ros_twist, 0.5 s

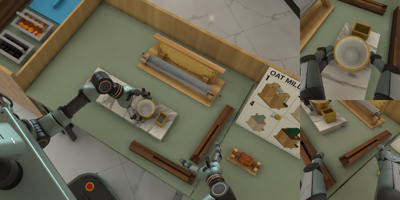R 572 -186 83, 33 71 -63, 94 -30 16, 126, tips 0 -75 146, 12 74 147, -12 74 147. L 528 106 64, 44 -53 -72, -78 -63 -1, 84, tips 0 54 145, 12 -48 147, -12 -47 147. Base. Camera 210 -321 1365, 25 31 -92, 78 -63 0

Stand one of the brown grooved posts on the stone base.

right_twist: {linear: {x: 0.006, y: 0.003, z: 0.003}, angular: {x: -0.13, y: -0.10, z: 0.15}}
right_gripper: {position: 0.116}
right_thumb: {thumb_x: 0.000, thumb_y: 0.020, thumb_z: 0.000}
right_index: {index_x: 0.000, index_y: -0.020, index_z: 0.000}
right_middle: {middle_x: 0.000, middle_y: -0.020, middle_z: 0.000}
left_twist: {linear: {x: -0.012, y: 0.014, z: 0.019}, angular: {x: 0.00, y: 0.00, z: 0.00}}
left_gripper: {position: 0.086}
left_thumb: {thumb_x: 0.000, thumb_y: -0.004, thumb_z: 0.000}
left_index: {index_x: 0.000, index_y: 0.000, index_z: 0.000}
left_middle: {middle_x: 0.000, middle_y: 0.000, middle_z: 0.000}
cmd_vel: {linear: {x: 0.000, y: 0.000}, angular: {z: 0.000}}
